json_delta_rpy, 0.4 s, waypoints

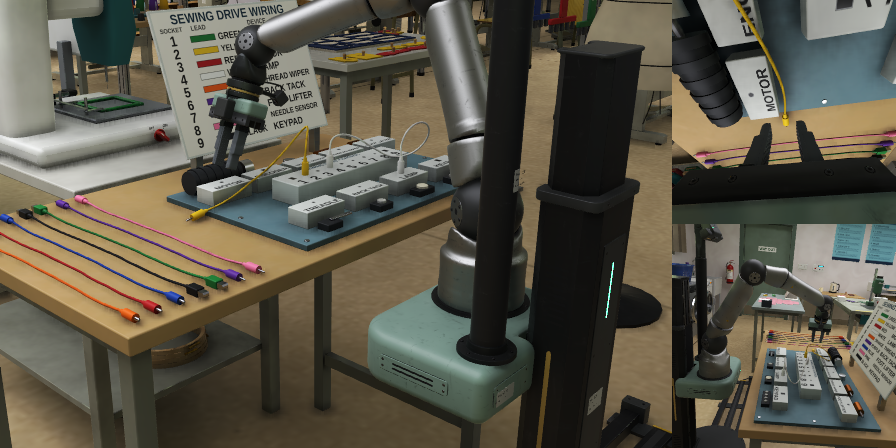R 539 127 101, 2 36 -93, -100 6 0, 31. Base. Camera -643 1134 539, 63 -70 -34, -74 -67 1

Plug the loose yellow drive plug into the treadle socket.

{"arm": {"position": {"x": 2.2, "y": 66.0, "z": -81.3}, "rotation": {"roll": 13.6, "pitch": -0.8, "yaw": -0.1}}}
